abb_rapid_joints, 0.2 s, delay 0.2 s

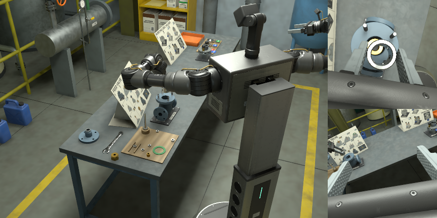R joints 91 125 -62 123 -35 38 -82, 334 -521 1393, 82 49 -29, 50 -87 -4, 110. L joints 75 38 -80 97 -59 -17 -84, 615 168 1037, 38 -37 -85, -69 -72 0, 48. Torso joints 870. Base. Camera -1101 979 2118, 76 -35 -55, -42 -91 0
T_ROB_R: MoveAbsJ [90.7,124.8,-62.4,122.8,-34.7,38.0,-82.0], vmax, fine, tool0;
T_ROB_R: g_MoveTo 110.0;
T_ROB_L: MoveAbsJ [75.0,37.8,-80.5,97.3,-59.4,-17.4,-83.6], vmax, fine, tool0;
T_ROB_L: g_MoveTo 48.0;
Set_torso [869.7];
Set_base [0.0,0.0,0.0];

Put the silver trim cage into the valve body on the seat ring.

T_ROB_R: MoveAbsJ [90.8,124.8,-62.5,122.8,-34.7,38.1,-82.1], vmax, fine, tool0;
T_ROB_L: MoveAbsJ [74.4,35.8,-80.9,91.0,-56.4,-14.6,-91.2], vmax, fine, tool0;
T_ROB_L: g_MoveTo 38.0;
